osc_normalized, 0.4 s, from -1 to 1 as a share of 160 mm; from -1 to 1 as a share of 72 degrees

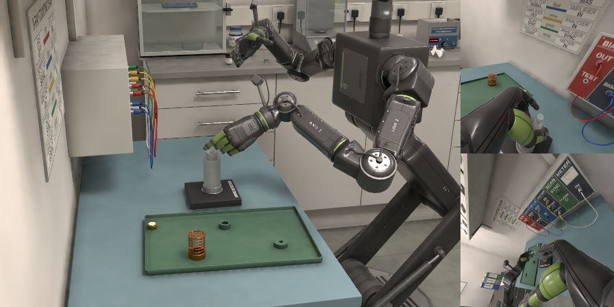R 354 -202 1145, -1 100 -6, 96 -1 -27, 96, tips 15 -12 123, 21 106 124, 4 106 125, -13 107 122, -28 104 102. L 584 134 962, 58 -57 -58, -71 -71 -2, 24, tips 15 -19 124, 15 -74 125, 6 -43 69, -10 -40 61, -22 -40 55. Base. Camera 987 1615 1519, -27 -89 -36, -96 29 0

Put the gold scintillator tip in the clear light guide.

[0.000, 0.000, 0.000, 0.000, 0.000, 0.000, -1.00, 0.000, 0.000, 0.000, 0.000, 0.000, 0.000, 0.000, 0.000, 0.000, 0.000, 0.000, 0.000, 0.000, 0.000, 0.000, -0.004, 0.005, 0.012, 0.000, 0.000, 0.000, 0.51, -0.001, -0.011, 0.002, 0.000, 0.000, 0.000, 0.000, -0.004, 0.006, 0.001, 0.000, 0.014, -0.001, 0.010, 0.019, 0.000, 0.000, 0.000]
